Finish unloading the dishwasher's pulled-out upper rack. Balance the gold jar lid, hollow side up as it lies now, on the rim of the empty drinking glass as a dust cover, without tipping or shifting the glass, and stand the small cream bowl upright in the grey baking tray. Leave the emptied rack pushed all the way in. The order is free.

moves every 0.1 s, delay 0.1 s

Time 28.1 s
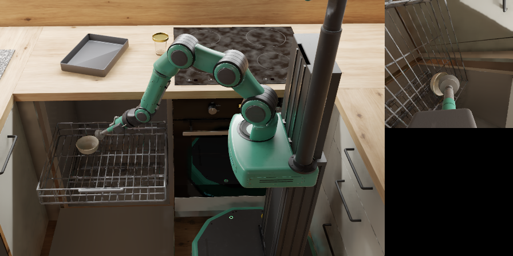C538 R413795616427563526441422521040e499682585

R500507501e499509500
R500506501e500508500
R501507500e500508500
R501507500e500508500
R501507500e499508500
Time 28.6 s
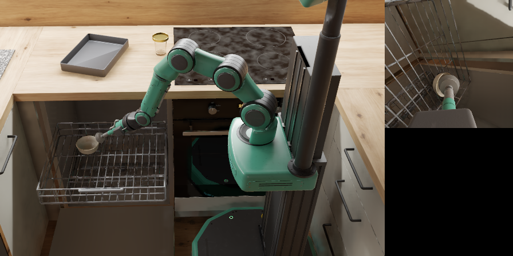C538 R413800616427563526440422521040e499687585

R501506500e499507500
R501505500e500506500
R501505500e500506500
R501504501e500505500
R501503501e500505500
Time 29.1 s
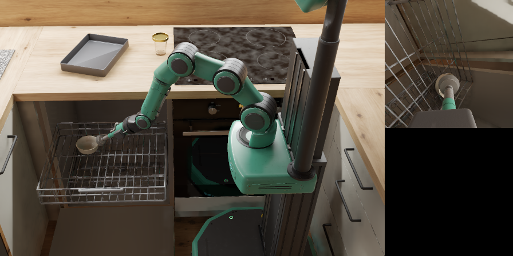C538 R413803616427563526440422521040e498689585

R501505500e500506500
R501505500e500507500
R501506500e500507500
R500506501e500507500
R501506500e499508500
